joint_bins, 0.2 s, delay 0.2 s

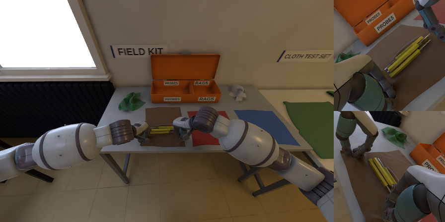R joints 57 44 -52 124 40 -74 28, 578 -74 860, -5 -3 -100, 82 58 -6, 0, tips 20 49 153, 30 64 154, 6 63 154. L joints 69 54 -73 129 27 -73 66, 568 134 839, -3 0 -100, -98 17 3, 2, tips 22 -49 152, 30 -69 153, 6 -72 154. Torso joints 481. Base. Head 0 45. Camera 195 0 1447, 71 0 -71, 0 -100 0

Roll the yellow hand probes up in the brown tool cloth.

128 128 128 128 128 128 128 0 128 128 128 128 128 128 128 128 128 128 128 128 127 128 128 128 0 129 120 124 128 134 125 128 131 126 128 128 128 128 128 128
